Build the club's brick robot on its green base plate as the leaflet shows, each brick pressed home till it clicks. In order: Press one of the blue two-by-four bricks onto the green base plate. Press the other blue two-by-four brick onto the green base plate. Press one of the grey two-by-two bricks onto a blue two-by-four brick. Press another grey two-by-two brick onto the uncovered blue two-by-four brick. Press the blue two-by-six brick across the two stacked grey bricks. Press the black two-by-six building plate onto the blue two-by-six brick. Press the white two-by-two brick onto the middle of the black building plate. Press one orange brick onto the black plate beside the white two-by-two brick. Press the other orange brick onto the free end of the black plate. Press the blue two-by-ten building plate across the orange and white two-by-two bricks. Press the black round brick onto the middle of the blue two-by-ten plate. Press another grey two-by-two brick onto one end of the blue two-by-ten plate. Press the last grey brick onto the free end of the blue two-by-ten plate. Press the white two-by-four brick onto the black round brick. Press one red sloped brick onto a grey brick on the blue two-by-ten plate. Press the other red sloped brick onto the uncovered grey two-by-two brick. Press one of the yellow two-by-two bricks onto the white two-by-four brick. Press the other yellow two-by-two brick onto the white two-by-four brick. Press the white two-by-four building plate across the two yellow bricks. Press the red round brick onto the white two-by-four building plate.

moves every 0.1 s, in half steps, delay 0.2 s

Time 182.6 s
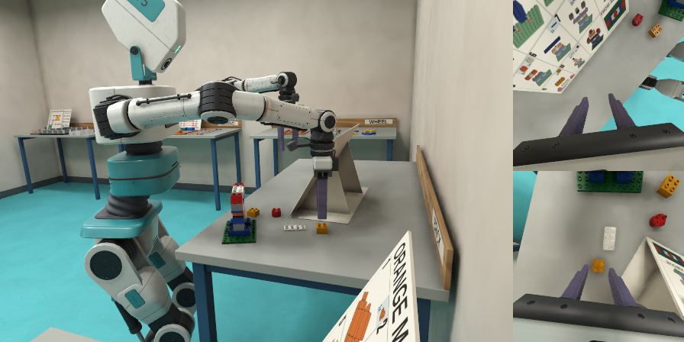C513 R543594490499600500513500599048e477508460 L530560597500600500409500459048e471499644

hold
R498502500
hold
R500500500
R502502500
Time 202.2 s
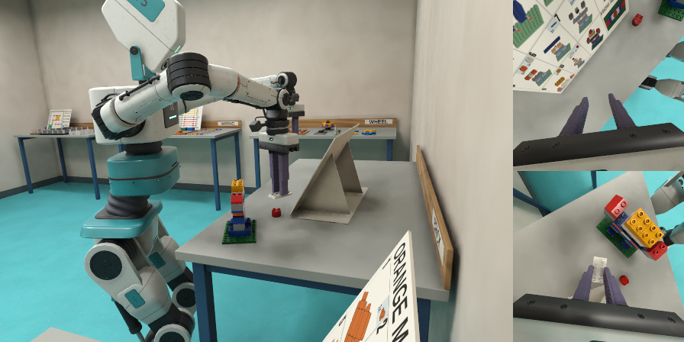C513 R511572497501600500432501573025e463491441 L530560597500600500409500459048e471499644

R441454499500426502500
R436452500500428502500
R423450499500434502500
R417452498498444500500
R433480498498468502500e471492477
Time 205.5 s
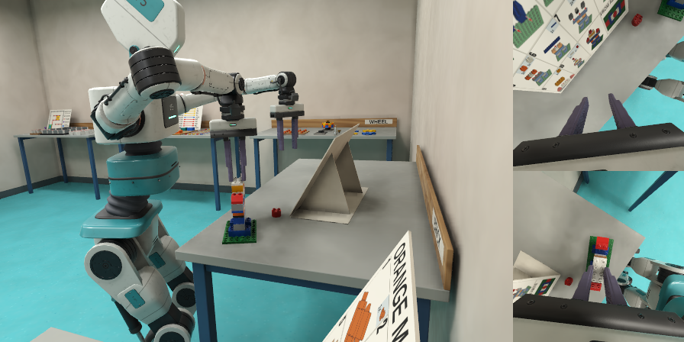C513 R483564497501600500400501500025e451491429 L529560597500600500409500459048e471499643

R500522498500500502500
R500520498
R500510498
R500502498500500502523
R498500498
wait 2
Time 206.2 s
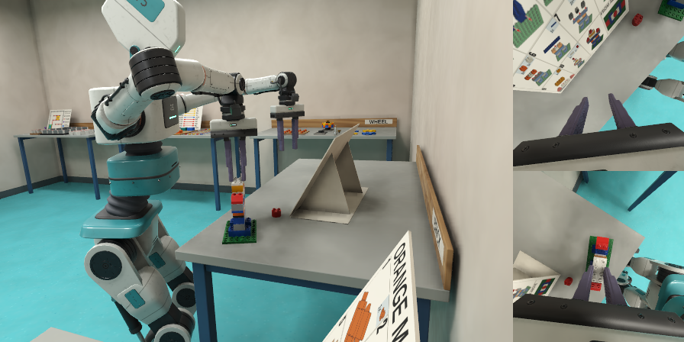C513 R483564497500600500400500500025e451491429 L530560597500600500409500459048e471499644

R500500500
hold
hold
hold
R505476505
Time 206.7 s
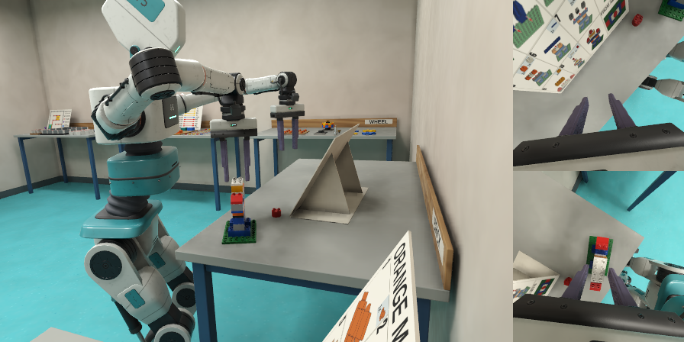C513 R483564497500600500400500500048e451491429 L530560597500600500409500459048e471499643

R512456515
R531462541500504500500e529468541
R550484567500506500500
R564514577500508500500
R567540575500510498500
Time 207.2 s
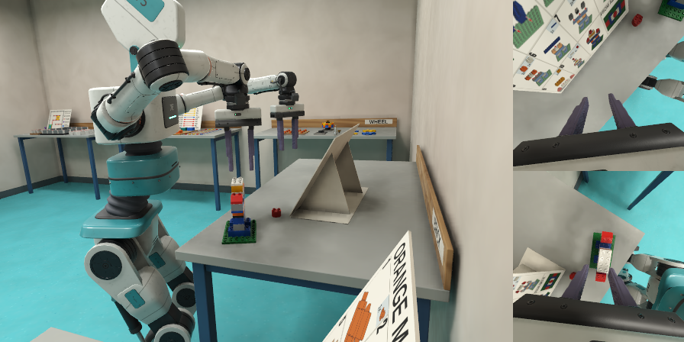C513 R490557505500600500400500502048e457485437 L530560597500600500409500459048e471499643

R568556566500510498500
R566564563500510498500
R559576555502510498500
R550588546502508498500e537540556
R534596532502506498500e530542545
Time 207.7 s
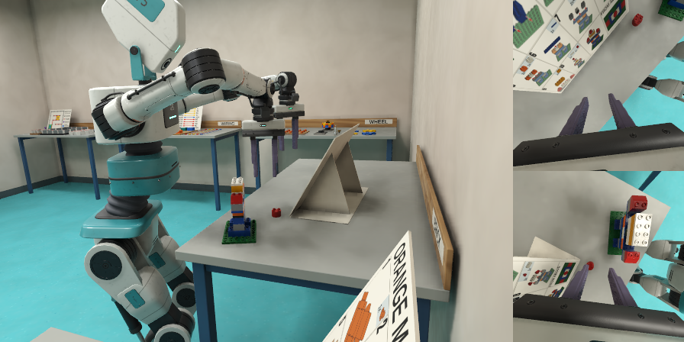C513 R508574525499600500401499513048e473492458 L530560597500600500409500459048e471499643

R520594520502504498500
R509576507
R502554500
R502532500
R500516500
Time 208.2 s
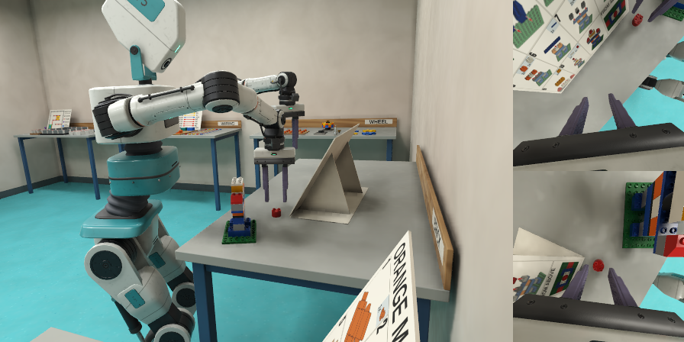C513 R512595529500600500401500515048e479502466 L530560597500600500409500459048e471499643

R500506498
R500502498500502500500
hold
hold
R498510500
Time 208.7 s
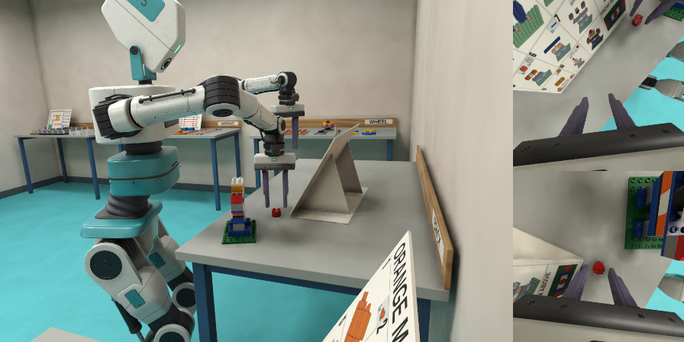C513 R512596528500600500401500516048e479503466 L530560597500600500409500459048e471499644

R498518500
R500516502
hold
R500502500
R500500500500500500460
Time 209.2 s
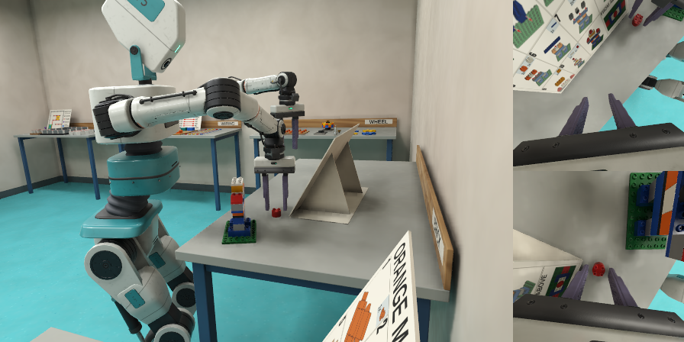C513 R512599529500600500401500516048e479505466 L530560597500600500409500459048e471499644

R500500500500500500460
R500500500500500500460
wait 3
R500500500500500500460
R500500500500500500475
hold
hold
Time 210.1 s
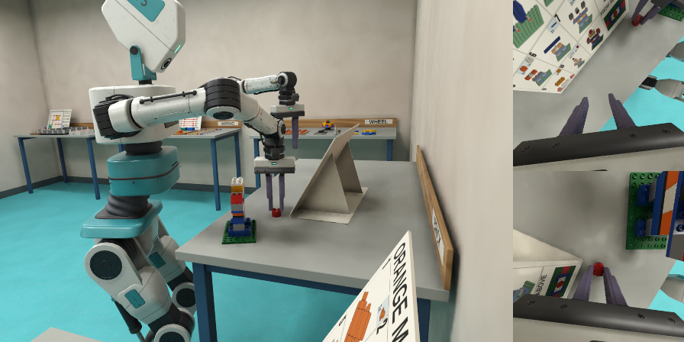C513 R512599529500600500401500516025e479505466 L530560597500600500409500459048e471499644

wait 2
R498476500
R496446497
R488420487500496500500
R477406475500492500500
R464402466500492500500
R457406457498492502500e462446450
